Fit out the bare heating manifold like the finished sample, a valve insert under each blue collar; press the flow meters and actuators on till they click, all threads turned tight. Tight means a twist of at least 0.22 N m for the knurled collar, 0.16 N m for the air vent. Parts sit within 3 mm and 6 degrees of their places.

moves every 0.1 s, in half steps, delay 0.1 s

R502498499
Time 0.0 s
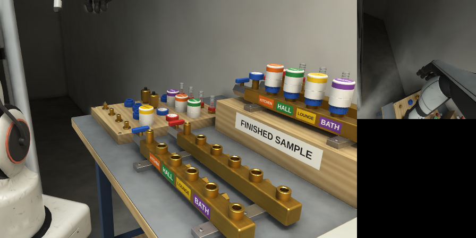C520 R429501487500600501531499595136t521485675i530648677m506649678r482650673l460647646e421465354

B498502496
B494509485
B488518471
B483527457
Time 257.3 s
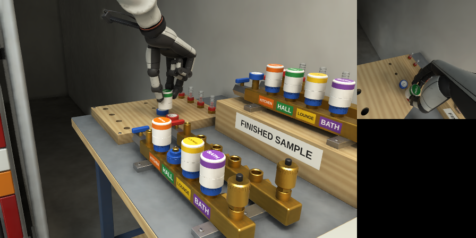C520 R493558464500600500560500580030t521541676i533593678m508592678r486560580l469559573e396469377

R472498490500536500500
R470500489499536498500
R472500490499536498500
R472500490497536499500
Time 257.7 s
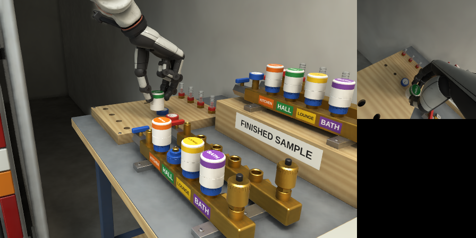C520 R487558463501600501579499561030t521541676i533593678m508592678r486560580l469559573e388466374

R473500489498536501500
R473502489498536501500
R473504489497536499500
R473504489497536499500
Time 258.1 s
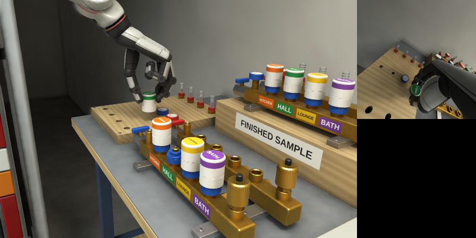C520 R480559460501600501594499535030t521541676i533593678m508592678r486560580l469559573e382465372

R473506489498538501500
R473508489498538501500
R476512490497538499500
R479514490497536499500
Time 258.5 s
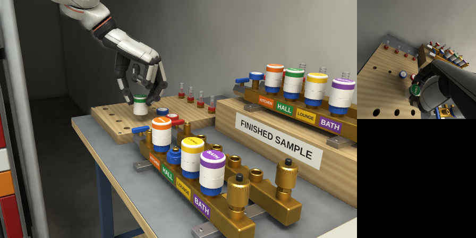C520 R475560459501600501599499511030t521541676i534593678m508591677r486560580l469559573e381465372

R480518492498536501500
R487522495498530501500
R492522496498524501500
R496518498498514501500
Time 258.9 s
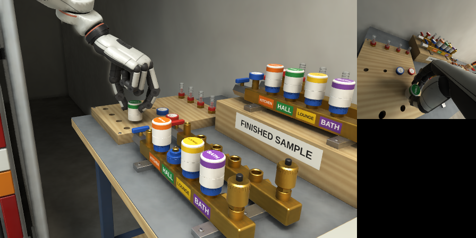C520 R471565457501600501599499484030t521541676i534593678m508591677r486560580l469559573e383466377

R498512497t503525492i498486496m500489495r500501500
Rt501509498i499495499m500496499
Rt500499500i500501500m500501500r500499500
Ri500502500m500502500r500499500
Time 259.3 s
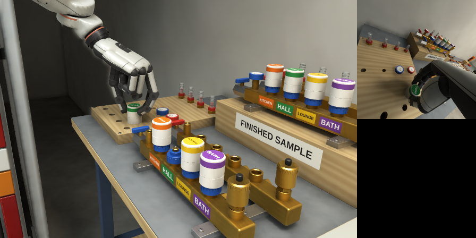C520 R471566457501600500598499482032t521539677i534594678m508591677r486560580l469559573e384466378

Rt500499500i500502500m500502500
R501504497t500499500i500502500m500502500
Rt500495500i500505500m500506500r500500502l500499502
Rt500491500i500508500m500509500r500497504l500500504
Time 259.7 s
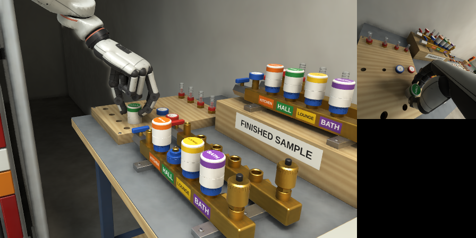C520 R471567457501600500598499482036t521537677i534597678m508594677r486560580l469559573e384466378

R499498498t501494500i500505500r500498508l500499505
Rl500499505
R499498498500498500500i500499500m501500500r500500504l502496505
R500496500500486500500r500500503l501497504
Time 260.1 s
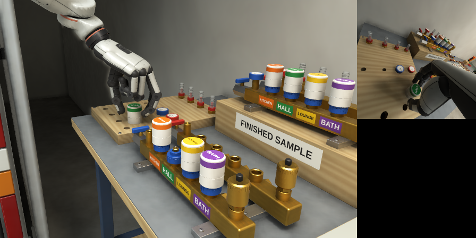C520 R471567457501600500598499483051t521531677i534603678m508602678r486557588l469558579e384466378

R502496499500472500500r500500503l501499504
R501496497500458500500r500500503
R501498497501450502500r500500503l500500502
R501498497501446502500
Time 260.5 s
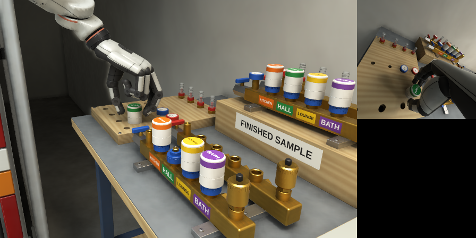C520 R471567458501600499600499507050t522531677i534602678m509602677r486557592l470556584e382465374

R499498498503442501500
R498496497503446501500
R501496497502454499500
R501496497502460499500
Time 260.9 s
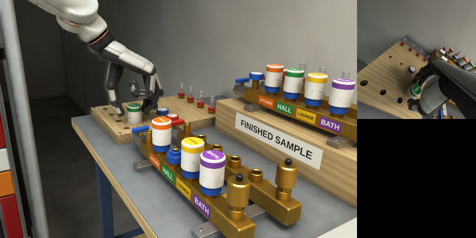C520 R471567457500600499589500545050t522531677i534602678m509602677r486557593l469555584e379464368

R501498497503462501500
R501498497503462501500
R502498499501464502500
R502498499501464502500
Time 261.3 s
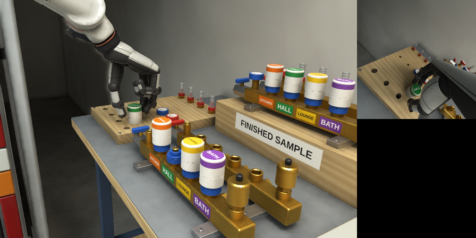C520 R472567457501600499573500569050t522531677i534602678m509602677r486557593l469555584e379464367

R502498499503464501500
R499498498503466501500
R499496498501474502500
R500498500501488502500
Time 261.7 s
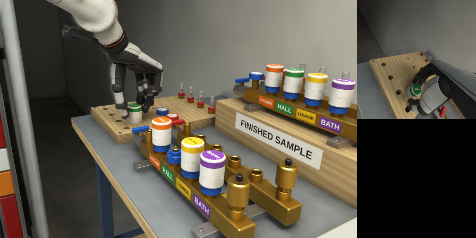C520 R472567457501600499553500585050t522531677i534602678m509602677r486557593l469555584e381465368

hold
hold
Rt500505500i500495500m500496500
R499498498
Rt500505500i500495500m500496500
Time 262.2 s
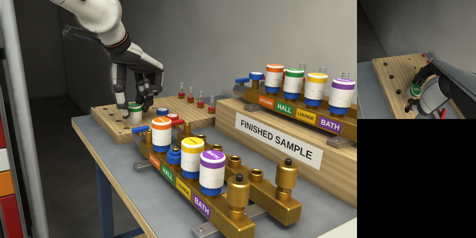C520 R472567457501600500550500586047t522532677i534600678m509601677r486557593l469555584e382465369

Rt500504500i500495500m500496500
Rt500504500i500495500m500496500
Rt500504500i500494500m500496500
Rt500499500i500499500m500496501
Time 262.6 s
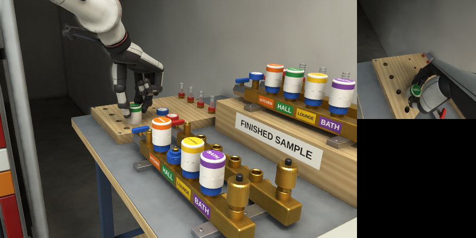C520 R472567457501600500550500586035t522538677i534594678m509595677r486557593l469555584e382465369

Rm500496501
Rt500507499i499495499m500498499
Rt501521495i498489497m499494496r499501497l501501497
Rt502528492i498486496m499491495r500500496l501501496
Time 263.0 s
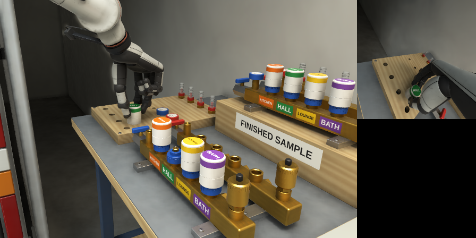C520 R472567457501600500551500586034t522537677i534592678m509592678r486557593l469555584e382465369

Rt503525493r500500496
Rt503525493m500490496r500500496l501501496
Rt503525493i498486496m500489496r500500496
Rt503526492i498485496r500501496l501501497
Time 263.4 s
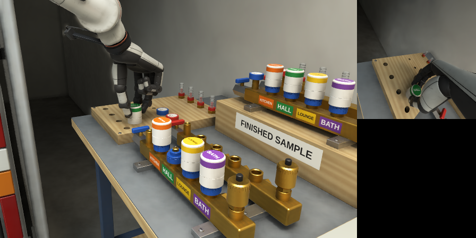C520 R472567457501600500551500586031t521540676i534591678m509592677r486557588l470556580e382465369

Rr500501496l500501497
hold
R499486498r499501496l500501497
R499466498500502500500
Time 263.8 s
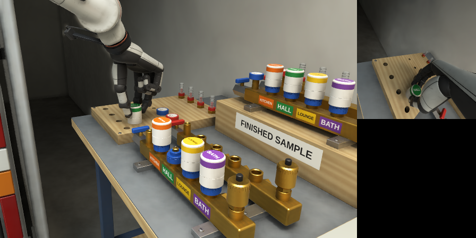C520 R472567457501600500550500586030t521540676i534591678m509592677r486558583l470558575e382465368

R501438497500510500500t504528492i497484495m499488496r499501497l500501497
R501416494500522500500r500502498
R503406491500528500500t505531490i497483494m499486494
R504414485500528500500t505534489i497481494m499485494r500502499
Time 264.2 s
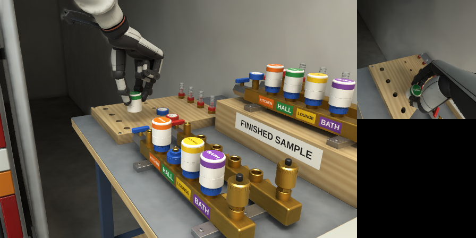C520 R472553457501600500560499580030t521540676i534591678m509592677r486560579l469559572e376464364

R509434474500524500500
R514458464499520498500m500486494
R521482446499520498500
R531494428498524501500
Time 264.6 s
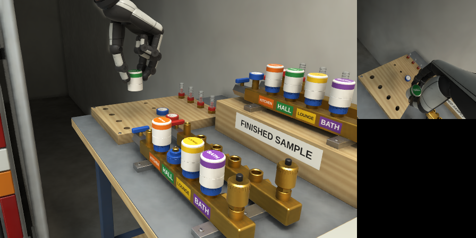C520 R474541452501600501571499570030t521540676i533591678m508591677r486561579l469559572e373464361

R537498412498530501500
R540498402500532500500
R540498400499534498500
R541498397497534499500
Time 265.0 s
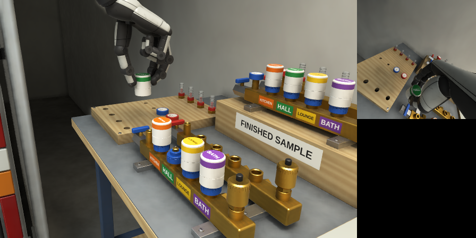C520 R482540432500600502586499551030t521540676i533591678m509591677r486561579l469559572e367464358

R540498400497534499500
R542498398497534499500
R541500401497534499500
R541500401497534499500
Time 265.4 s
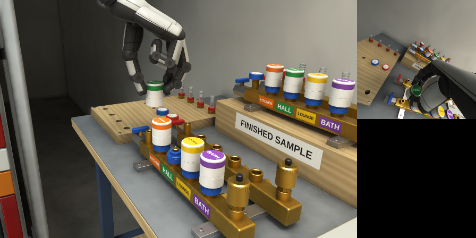C520 R490540413500600502595499531030t521540676i533591678m509591677r486561579l469559572e365464358

R537502409497532499500
R532502422496526498500
R524514443496522498500
R516534460497520499500
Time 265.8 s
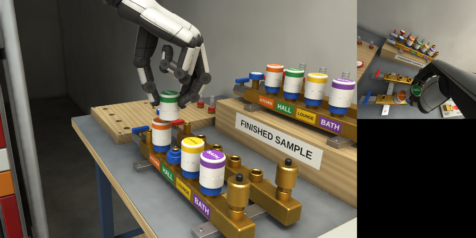C520 R498541394500600502600499508030t521540676i533591678m509591677r486561579l469559572e366464360

R509546477497518499500
R505544489497512499500
R501528497497506499500
R500512500
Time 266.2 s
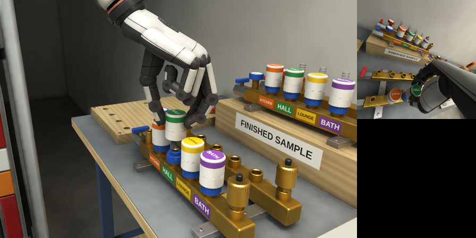C520 R501549388500600501600500495030t521540676i533591678m509591677r486561579l469559572e369464361

hold
hold
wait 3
R500500500
hold
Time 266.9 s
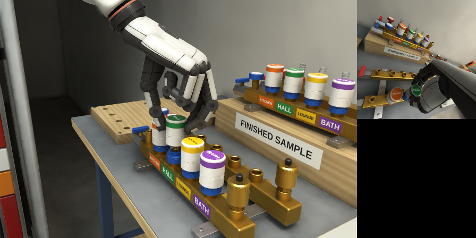C520 R501551388500600500600500494030t521540676i533591678m509591677r486561579l469559572e370464361

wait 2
R497500499
R497504499
R497508499
R498510501
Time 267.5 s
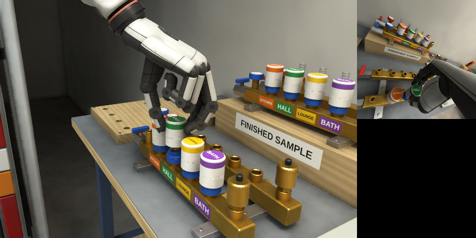C520 R501551388501600500600499494030t521540676i533591678m509591677r486561579l469559572e370464361

R500510500
R499510498
R499510498
R500510500
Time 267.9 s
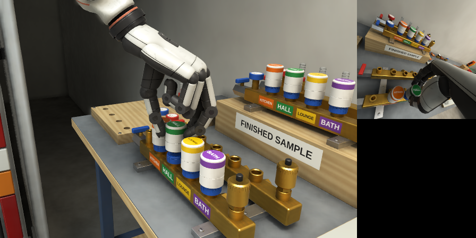C520 R501554388500600500600500495030t521540676i533591678m509591677r486561579l469559572e370464361

R500508500
R499508498
R499508498
R500510500
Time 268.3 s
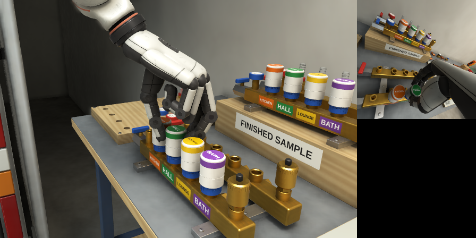C520 R501556388500600500600500494030t521540676i533591678m509591677r486561579l469559572e371464361

R498512501500502500500
R497516499
R497520499
R497526499
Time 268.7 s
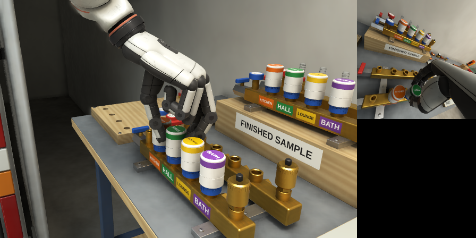C520 R501556388501600500600499494030t521540676i533591678m509591677r486561579l469559572e371464361

R497530499t504534488i498482494
R499534498
R499538498
R497540499
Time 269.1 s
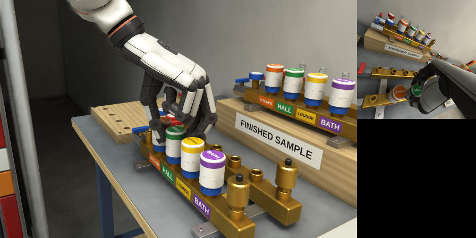C520 R501557388502600501600498494030t521539676i534590678m509590676r486561579l469559572e371464361

R497544499
R497548499
R503500501500500500500
hold
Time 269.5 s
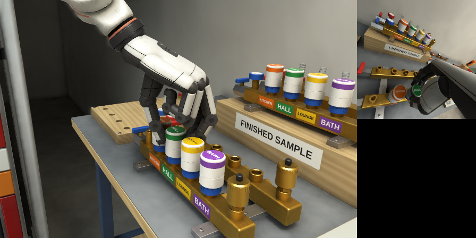C520 R501557388502600501600498494030t520539676i534589677m509590675r486561579l469559572e372464361

hold
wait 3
R500500500
hold
hold
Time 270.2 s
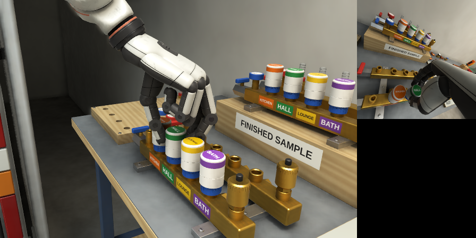C520 R501557388502600500600498494030t520538676i534589678m509590676r486561579l469559572e371464361

hold
R500498500
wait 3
R500500500t503529491i498487496m500490496
Rt501511498i499495499m500496499
Rt500499500i500501500m500501500
Rt500499500i500501500m500501500
Rt500499500i500502500m500502500
Rt500499500i500502500m500502500r501500500l499500500
Rt500496500i500506500m500505500r501499501l500499501
Rt501494500i500509500m500508501r500498506l500498505
Rt501497500i499507500r499498505l502496506
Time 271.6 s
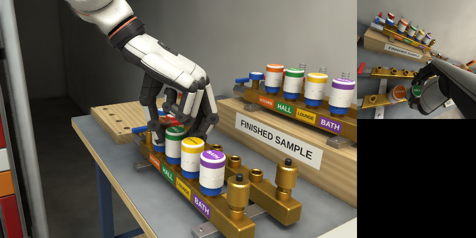C520 R502557388502600501600498494038t520534676i535594678m509594676r487560579l468559572e371464361

Rr499498509l501498507
R499496498t500501500m500501501r499499506
R500482500m500501501r500500505l501500502
R501466502t500503500i500498500m500499500r500500505l501500504
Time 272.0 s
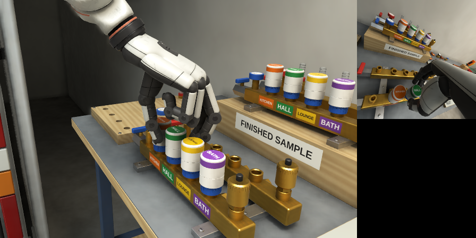C520 R501557388502600501600498494048t521531676i534600678m509601677r486558589l469556580e371464361

R502456513500498500500t500505500i500496500m500495500
R505456528500496500500t500505500i500496500l500500503
R511460558498490501500t500504500i500495500m500495500
R517470585498486501500t500504500i500496500m500496500
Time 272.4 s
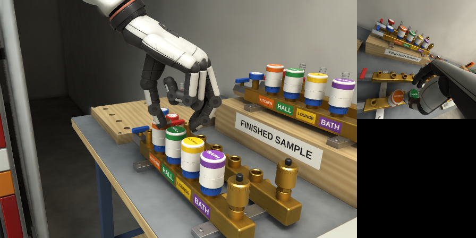C520 R502549391502600501600498495040t521536676i534597678m509597678r486558594l470556584e370464361

R521480605500484500500i500499500m500498500
R521486609503484501500t501512497i499495499m500494498r500500497l501500497
R521492609503484501500t500501500i500499500m500499500r500499500l501500500
R523494611502482499500t501507498i500496499m500496499r500500498l500500499
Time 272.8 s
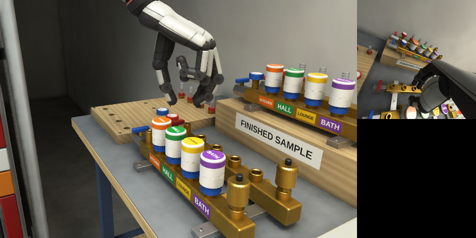C520 R507543415501600500600499508025t522545675i533591677m509591677r486557592l470555583e382464366

R521496609502482499500t499495501i501502500m500503501r500500501l500500502
R523498611502482499500i500502501r500500501
R523500611502484499500t499495502
R521500609503484498500t500498501
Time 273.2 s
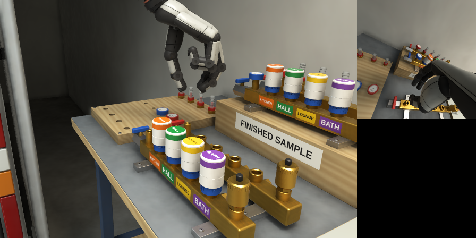C520 R511543436501600499598499519029t521542676i534592678m509592678r486557593l470555584e391466372

R521498609504482499500
R521500609503482501500
R521502609502484499500
R523506608503484498500
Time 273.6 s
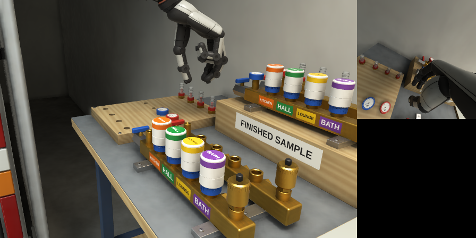C520 R516543463500600499595500533032t521540677i533593678m509593678r486557594l470555585e405474387

R523514608503482498500
R521522602503484498500
R520532588503486498500
R516540569503486498500
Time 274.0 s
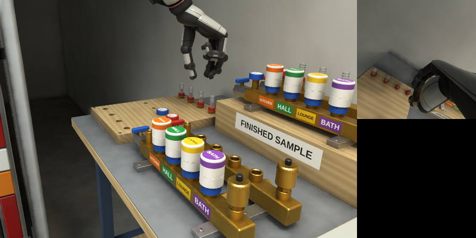C520 R520547486501600499590500544032t521540677i533593678m509593678r486557594l470555585e416485400

R511542541504490499500
R506534520504494499500
R502518503
R501506497
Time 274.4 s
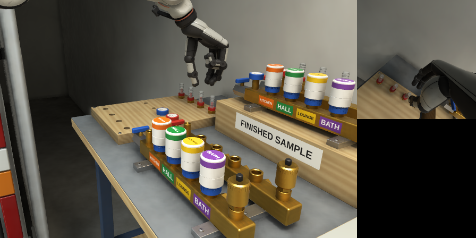C520 R522555495501600500587500550032t521540677i533593678m509593678r486557594l470555585e419490404

hold
hold
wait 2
R501498497
R501496497
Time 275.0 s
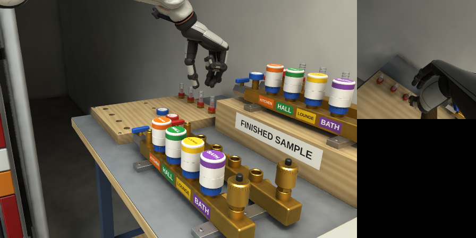C520 R522556495501600501587499550032t521540677i533593678m509593678r486557594l470555585e419489403

hold
hold
hold
R494512495
R489526495
